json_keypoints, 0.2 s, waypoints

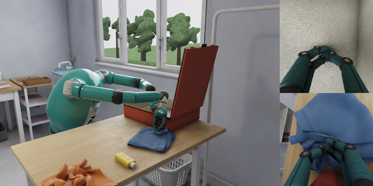R 678 -223 38, 1 -60 -80, -85 41 -32, 0, tips 0 2 141, 12 5 143, -12 7 148. L 634 -7 18, 32 -19 -93, -50 -87 0, 0, tips 0 -5 139, 12 -4 145, -12 11 137. Base. Camera 951 -1545 624, -28 93 -25, 96 28 -1
{"right": {"points": [676.4, -150.3, 133.8, 686.4, -226.7, 41.2, 669.3, -218.4, 34.7], "thumb": [0.0, 2.4, 141.2], "index": [11.5, 4.8, 143.1], "middle": [-11.5, 6.6, 148.0]}, "left": {"points": [595.8, 15.5, 129.5, 629.3, -15.5, 18.1, 639.2, 1.9, 18.1], "thumb": [0.0, -4.8, 138.9], "index": [11.5, -3.5, 144.8], "middle": [-11.5, 11.3, 136.7]}, "base": [0.0, 0.0, 0.000]}

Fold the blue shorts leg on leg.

{"right": {"points": [675.7, -154.8, 130.8, 683.4, -234.0, 40.5, 666.4, -225.6, 33.9], "thumb": [0.0, 20.6, 129.4], "index": [11.5, -6.7, 137.6], "middle": [-11.5, -17.8, 133.7]}, "left": {"points": [597.9, 20.2, 107.5, 630.1, -8.7, -4.9, 640.1, 9.3, -4.8], "thumb": [0.0, -14.2, 134.8], "index": [11.5, 8.5, 138.7], "middle": [-11.5, 10.8, 139.7]}, "base": [0.0, 0.1, 0.000]}
